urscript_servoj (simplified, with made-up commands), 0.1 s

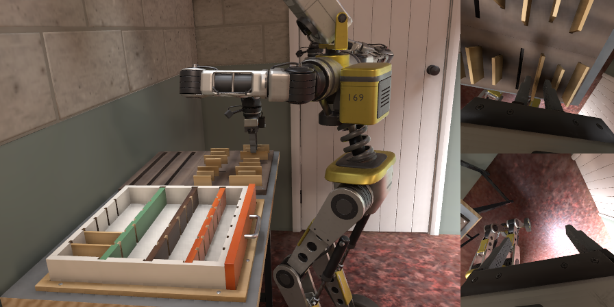R joints 94 97 -68 126 106 -111 32, 270 -395 210, 0 0 -100, 0 -100 0, 110. L joints 94 26 -105 123 86 -77 123, 311 56 44, 0 0 -100, 44 -90 0, 26. Torso joints 388. Base. Camera -431 1212 455, 57 -77 -30, -82 -58 -6
right: servoj([1.6472, 1.6863, -1.1907, 2.1951, 1.8433, -1.9411, 0.5596])
right: rq_move(0)
left: servoj([1.6432, 0.4600, -1.8285, 2.1507, 1.5033, -1.3447, 2.1415])
left: rq_move(195)
set_torso([0.388])
set_base([0.000, 0.000, 0.0000])

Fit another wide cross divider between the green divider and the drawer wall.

left: servoj([1.6124, 0.4574, -1.8541, 2.1403, 1.4598, -1.3259, 2.1423])
set_base([0.000, 0.000, -0.0002])
